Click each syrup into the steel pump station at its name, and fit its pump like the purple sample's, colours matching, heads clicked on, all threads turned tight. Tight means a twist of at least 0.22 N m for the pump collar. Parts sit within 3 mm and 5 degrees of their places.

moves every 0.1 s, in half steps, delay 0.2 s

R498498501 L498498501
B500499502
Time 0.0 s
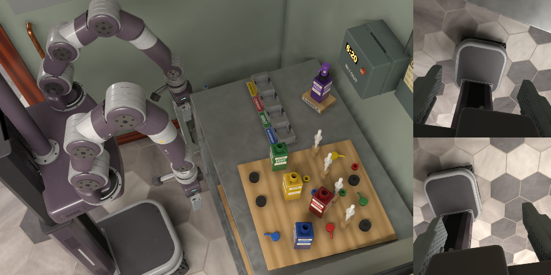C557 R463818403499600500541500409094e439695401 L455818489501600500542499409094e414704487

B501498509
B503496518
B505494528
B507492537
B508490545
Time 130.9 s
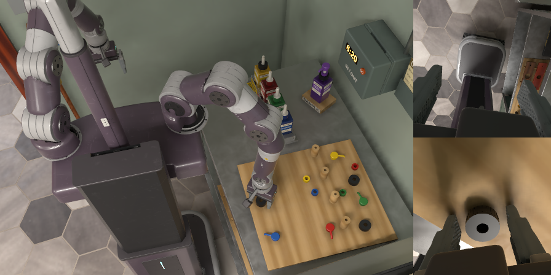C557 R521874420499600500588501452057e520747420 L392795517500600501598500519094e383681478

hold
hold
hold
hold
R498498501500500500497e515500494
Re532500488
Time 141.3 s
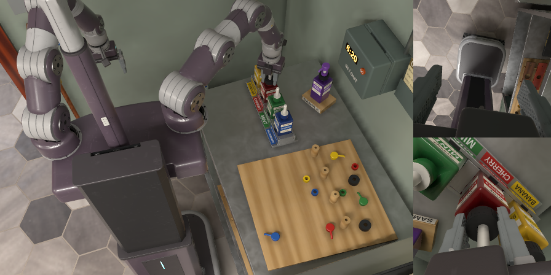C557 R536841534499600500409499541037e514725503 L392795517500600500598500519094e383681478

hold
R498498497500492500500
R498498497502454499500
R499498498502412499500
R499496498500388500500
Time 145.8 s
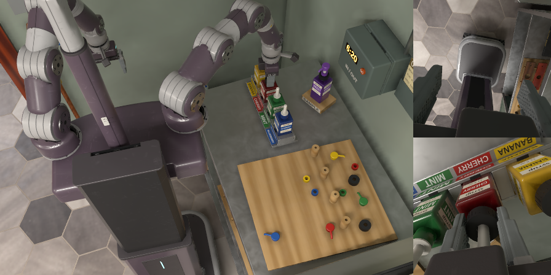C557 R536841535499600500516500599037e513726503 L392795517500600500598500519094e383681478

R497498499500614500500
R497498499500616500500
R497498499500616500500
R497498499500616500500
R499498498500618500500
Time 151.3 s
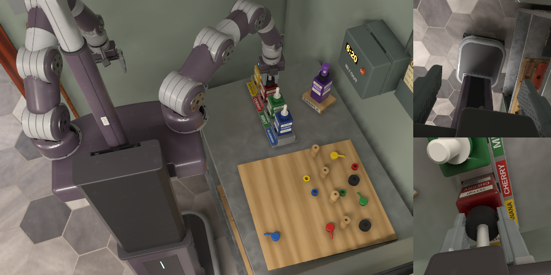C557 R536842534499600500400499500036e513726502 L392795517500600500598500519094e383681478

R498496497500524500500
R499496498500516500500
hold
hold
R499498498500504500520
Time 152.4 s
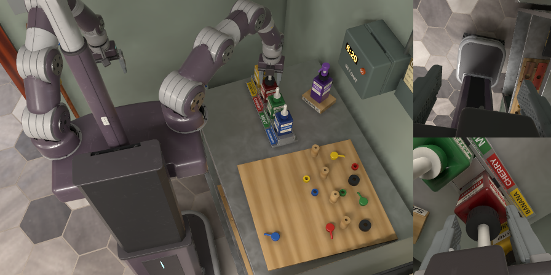C557 R536842534499600500402499521057e513726502 L392795517500600500598500519094e383681478

R504454472500480500500
R511446447500464500500
R521448421502444499500
R529456399500428500500
R536464391500418500500
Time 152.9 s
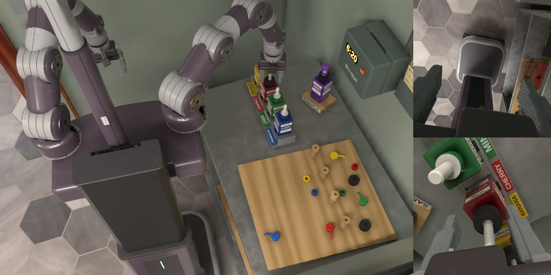C557 R538832528499600500400499503057e515714497 L391795517500600500598500519094e383681478

R540466391497414499500
R544472393499412498500
R548480393497412499500
R554492394497412499500
R560500393497410499500
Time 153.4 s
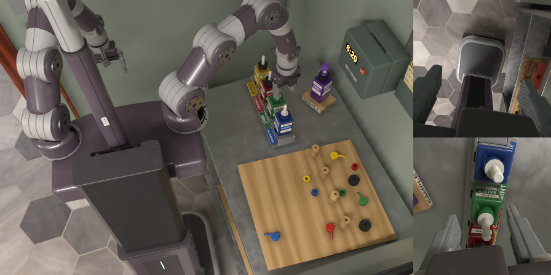C557 R549824501500600501424500435057e524704480 L392795517500600500598500519094e383681478

R564506395500410500500
R568506402500412500500
R573506404499410498500
R575506407499412498500
R580506411499412498500
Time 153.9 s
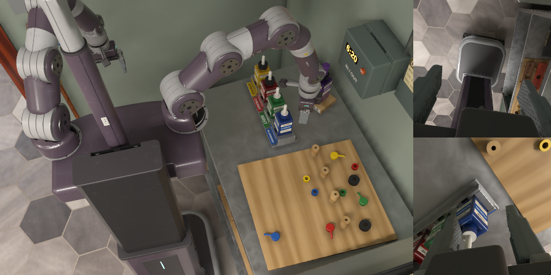C557 R565825476499600501493501400057e534707462 L392795517500600500598499519094e383681478

R585506415498414497500
R585508420498416497500
R580506427499422498500
R563504445499440498500
R540502465499462498500
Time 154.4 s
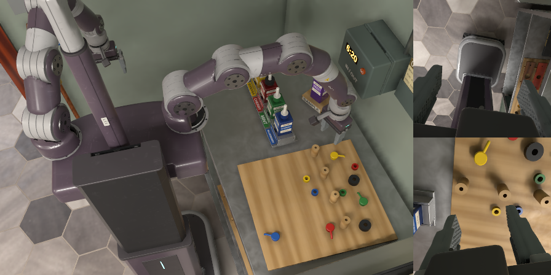C557 R587827456499600501565502424057e542719448 L392795517500600501598499519094e383681478

R520500483499482498500
R506498494499494498500
hold
hold
hold
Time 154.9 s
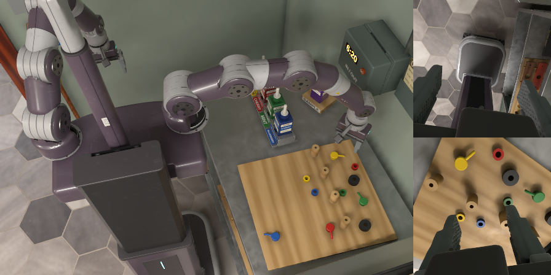C557 R595828450499600501581501442057e543724445 L392795517500600501598500519094e383681478

hold
R498498501
hold
R498498501
hold
hold
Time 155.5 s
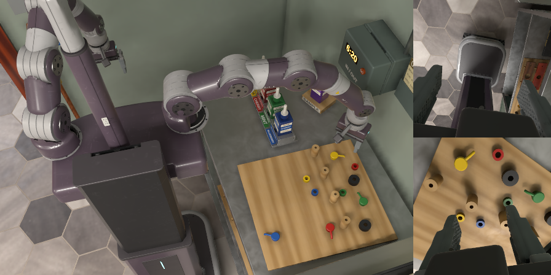C557 R595828450499600501581501441057e543724445 L392795517500600501598500519094e383681478

hold
B496499502
B485496507
B470491515
B456486522
B448484525
B446484525
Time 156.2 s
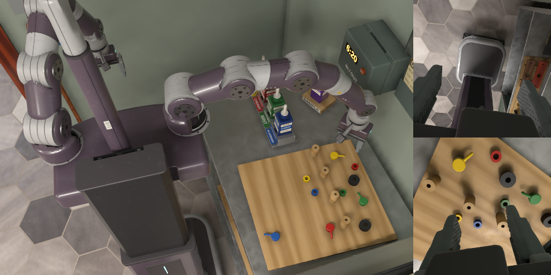C557 R598828448500600500583501445057e547724440 L392796507501600500597499523094e386680466

B451485523
B462488519
B478493511
hold
hold
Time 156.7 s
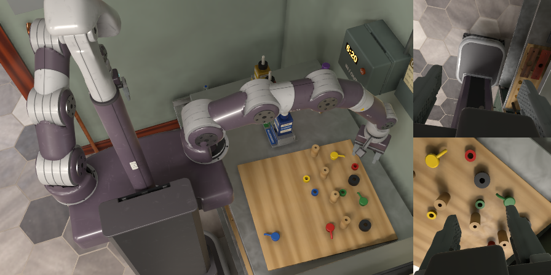C557 R608828438499600501587502451057e556724429 L399795482500600501596500530094e393681444

hold
hold
hold
hold
hold
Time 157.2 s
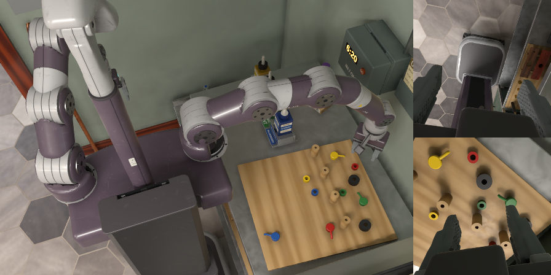C557 R607828440499600501587501451057e556724429 L397795484500600500596499530094e394681444

hold
hold
R497500499 L497502499
R499510498e500516500 L499512498e503512501
R499526498e500530500 L499526498e502528499
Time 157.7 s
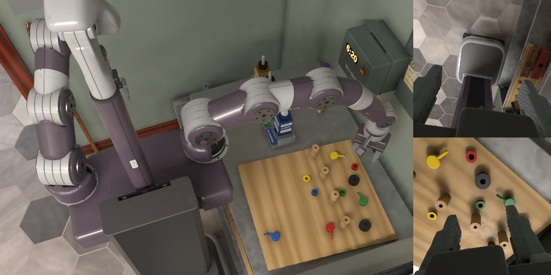C557 R607828439499600501587501451057e556724429 L398796484500600501596499530094e394681444

R497540499e500544500 L499540498e502542499
R497548499e500552500 L499548498e502548503
R497552499e503556501 L497554499e501550506
R499546498e503550501 L497548499e502546503
R499540498e500546500 L497542499e502542499
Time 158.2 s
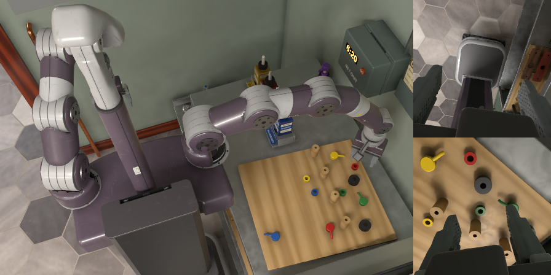C557 R607839439499600501587501451057e557735429 L398806484500600500596500530094e394691445

R496542498e500548500 L499542498e502544499
R499542498e500548500 L499542498e502544499
R500538500e500546500 L499540498e502542499
R499540498e500546500 L497542499e502544499
R497538499e500544500 L497540499e501544497
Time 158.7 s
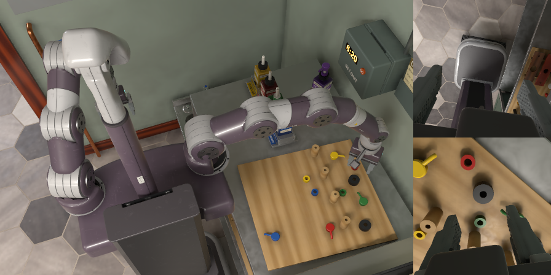C557 R607851439499600501587501451057e557746429 L398818484500600501596500530094e394702445

R497532499e500538500 L497532499e500538493
R497518499e500526500 L499520498e501526495
hold
hold
R499500498
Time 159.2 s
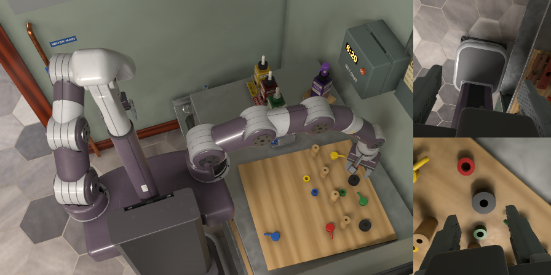C557 R607857439499600501587501451057e556753429 L398825484500600501596500530094e394710444

hold
hold
R498514497
R497530495
R497546495
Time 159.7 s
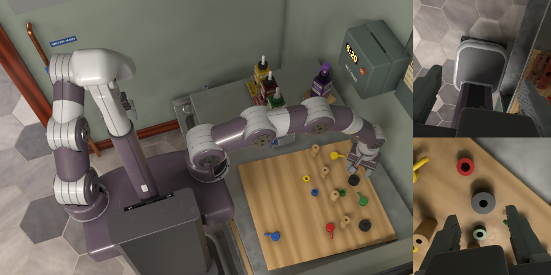C557 R607858439499600501587501451057e557754429 L398825484500600501596500530094e394710444

R498550497
R498550497
R499544498
R499534498
R497522499
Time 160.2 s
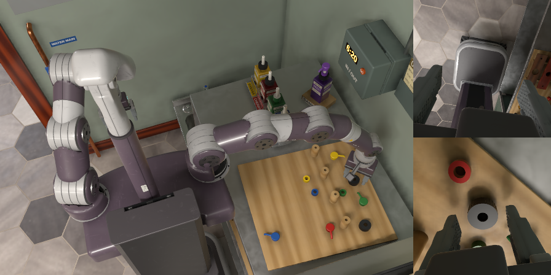C557 R607871438499600501587501451057e557766429 L398825484500600501596500530094e394710444

R497510499
hold
R499498498
hold
R499498498500500500477
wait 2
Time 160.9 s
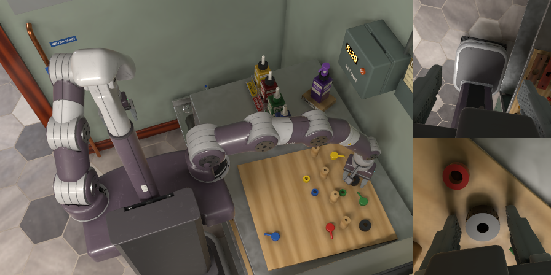C557 R607874438499600501587501451057e557769429 L398825484500600501596500530094e394710444

hold
R497496499
R496484500500498500500
R489470504500492500500
R471452514500478500500
R452442526500462500500
